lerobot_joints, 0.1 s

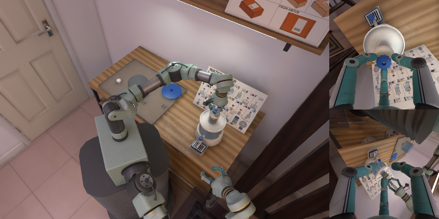R joints 60 79 -42 119 -74 91 103, 355 -250 298, -1 77 -64, -1 64 77, 40, tips 0 -28 147, 24 14 147, -24 14 147. L joints 99 16 -82 73 -130 128 137, 568 73 273, 0 0 -100, -57 82 0, 39, tips 0 28 146, 24 -14 147, -23 -13 146. Torso joints 341. Base. Camera 57 -494 1268, 20 55 -81, 94 -35 -2
{"right_j1.pos": 60.2, "right_j2.pos": 78.8, "right_j3.pos": -42.0, "right_j4.pos": 119.5, "right_j5.pos": -74.4, "right_j6.pos": 90.8, "right_j7.pos": 103.3, "right_grip.pos": 28, "right_thumb_x.pos": 0.0, "right_thumb_y.pos": -28.3, "right_thumb_z.pos": 146.6, "right_index_x.pos": 24.4, "right_index_y.pos": 13.7, "right_index_z.pos": 146.8, "right_middle_x.pos": -24.1, "right_middle_y.pos": 14.1, "right_middle_z.pos": 146.8, "left_j1.pos": 99.5, "left_j2.pos": 16.0, "left_j3.pos": -82.2, "left_j4.pos": 72.7, "left_j5.pos": -130.2, "left_j6.pos": 128.1, "left_j7.pos": 137.2, "left_grip.pos": 27, "left_thumb_x.pos": 0.0, "left_thumb_y.pos": 27.8, "left_thumb_z.pos": 146.5, "left_index_x.pos": 24.0, "left_index_y.pos": -13.7, "left_index_z.pos": 146.6, "left_middle_x.pos": -23.0, "left_middle_y.pos": -13.4, "left_middle_z.pos": 146.3, "t1.pos": 341.5, "forward.pos": 0.0, "left.pos": 0.0, "turn_left.pos": 0.0}

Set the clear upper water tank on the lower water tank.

{"right_j1.pos": 60.2, "right_j2.pos": 78.8, "right_j3.pos": -42.0, "right_j4.pos": 119.5, "right_j5.pos": -74.4, "right_j6.pos": 90.8, "right_j7.pos": 103.3, "right_grip.pos": 28, "right_thumb_x.pos": 0.0, "right_thumb_y.pos": -29.0, "right_thumb_z.pos": 147.4, "right_index_x.pos": 24.4, "right_index_y.pos": 13.6, "right_index_z.pos": 146.8, "right_middle_x.pos": -24.7, "right_middle_y.pos": 13.7, "right_middle_z.pos": 146.9, "left_j1.pos": 98.3, "left_j2.pos": 15.9, "left_j3.pos": -80.1, "left_j4.pos": 72.7, "left_j5.pos": -133.3, "left_j6.pos": 130.6, "left_j7.pos": 154.2, "left_grip.pos": 27, "left_thumb_x.pos": 0.0, "left_thumb_y.pos": 27.9, "left_thumb_z.pos": 146.5, "left_index_x.pos": 24.1, "left_index_y.pos": -13.8, "left_index_z.pos": 146.5, "left_middle_x.pos": -22.8, "left_middle_y.pos": -13.3, "left_middle_z.pos": 146.5, "t1.pos": 341.5, "forward.pos": 0.0, "left.pos": 0.0, "turn_left.pos": 0.0}
